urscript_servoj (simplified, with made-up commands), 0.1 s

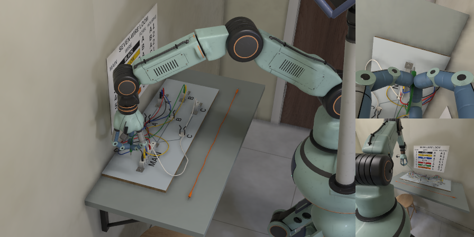R joints -27 45 63 -4 66 43, 549 291 156, -1 0 -100, 97 -24 -1, 2, tips 0 -11 133, 7 4 131, -7 6 134. Torso joints 274. Base. Camera -15 1445 1254, 26 -75 -61, -94 -35 2
servoj([-0.4798, 0.7840, 1.1017, -0.0660, 1.1458, 0.7495])
rq_move(251)
set_thumb([0.000, -0.011, 0.133])
set_index([0.007, 0.004, 0.131])
set_middle([-0.007, 0.006, 0.134])
set_torso([0.274])
set_base([0.000, 0.000, 0.0000])

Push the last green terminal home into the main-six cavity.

servoj([-0.4418, 0.6996, 1.3044, -0.0729, 1.0194, 0.7311])
rq_move(255)
set_thumb([0.000, -0.005, 0.129])
set_index([0.002, 0.002, 0.128])
set_middle([0.001, -0.001, 0.127])
set_base([0.000, 0.000, 0.0001])
